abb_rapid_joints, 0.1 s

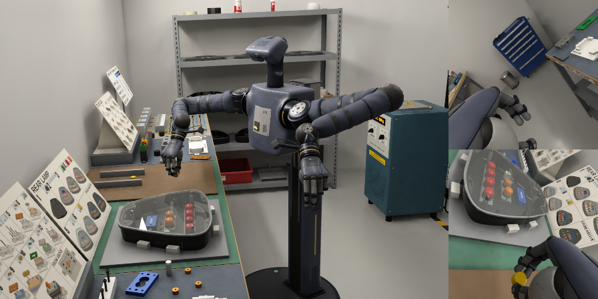R joints 78 54 -85 124 59 -60 39, 475 -123 101, 0 0 -100, 80 59 0, 14, tips 15 33 124, 24 62 126, 6 61 125, -10 42 56, -22 42 51. L joints 51 121 -62 133 48 -68 94, 331 573 183, 9 17 -98, -49 -85 -19, 27, tips 15 -26 124, 23 -68 126, 6 -67 126, -10 -40 66, -21 -39 60. Torso joints 703. Base. Camera 1133 1552 734, -45 -84 -29, -88 48 -4
T_ROB_R: MoveAbsJ [77.9,54.3,-84.9,124.5,59.1,-60.1,39.5], vmax, fine, tool0;
T_ROB_R: g_MoveTo 13.6;
T_ROB_R: Set_thumb [15.2,32.7,124.3];
T_ROB_R: Set_index [23.9,61.7,125.7];
T_ROB_R: Set_middle [5.8,60.9,124.9];
T_ROB_R: Set_ring [-10.5,42.3,55.8];
T_ROB_R: Set_little [-22.1,41.7,50.9];
T_ROB_L: MoveAbsJ [51.2,120.5,-62.2,132.5,48.5,-67.7,93.7], vmax, fine, tool0;
T_ROB_L: g_MoveTo 26.8;
T_ROB_L: Set_thumb [15.1,-25.7,124.5];
T_ROB_L: Set_index [23.3,-67.5,125.7];
T_ROB_L: Set_middle [6.5,-67.4,125.6];
T_ROB_L: Set_ring [-9.6,-40.3,65.9];
T_ROB_L: Set_little [-21.5,-39.1,59.7];
Set_torso [702.9];
Set_base [0.0,0.0,0.0];

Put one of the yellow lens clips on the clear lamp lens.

T_ROB_R: MoveAbsJ [80.0,44.4,-84.1,120.7,58.2,-64.7,44.5], vmax, fine, tool0;
T_ROB_R: g_MoveTo 0.0;
T_ROB_R: Set_thumb [17.2,49.0,119.0];
T_ROB_R: Set_index [22.1,51.9,122.7];
T_ROB_R: Set_middle [6.2,53.7,121.7];
T_ROB_R: Set_ring [-10.7,42.5,55.6];
T_ROB_R: Set_little [-21.6,41.7,50.8];
T_ROB_L: MoveAbsJ [51.2,120.6,-62.3,132.5,48.5,-67.7,93.7], vmax, fine, tool0;
T_ROB_L: g_MoveTo 26.9;
T_ROB_L: Set_thumb [15.2,-25.1,125.0];
T_ROB_L: Set_middle [6.5,-67.1,125.8];
T_ROB_L: Set_ring [-9.7,-40.2,65.9];
T_ROB_L: Set_little [-20.8,-38.9,59.2];
